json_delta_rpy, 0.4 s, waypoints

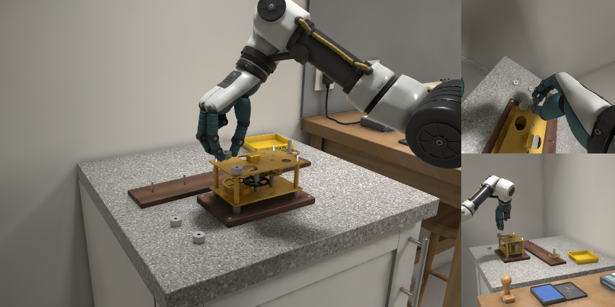R 528 -286 1000, 0 -1 -100, 57 82 -1, 12, tips 15 33 124, 24 61 126, 6 59 125, -10 43 56, -22 41 51. Base. Camera 198 306 1227, 45 -83 -32, -88 -48 0

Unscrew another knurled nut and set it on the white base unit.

{"arm": {"position": {"x": -51.0, "y": 53.1, "z": -3.2}, "rotation": {"roll": 0.1, "pitch": -0.1, "yaw": -29.0}, "grip": 0.00, "thumb": {"thumb_x": 1.4, "thumb_y": 10.9, "thumb_z": -3.0}, "index": {"index_x": -1.4, "index_y": -7.5, "index_z": -2.2}, "middle": {"middle_x": -0.1, "middle_y": -3.2, "middle_z": -1.6}, "ring": {"ring_x": -0.4, "ring_y": -0.5, "ring_z": 0.3}, "little": {"little_x": 0.4, "little_y": 0.0, "little_z": 0.1}}}
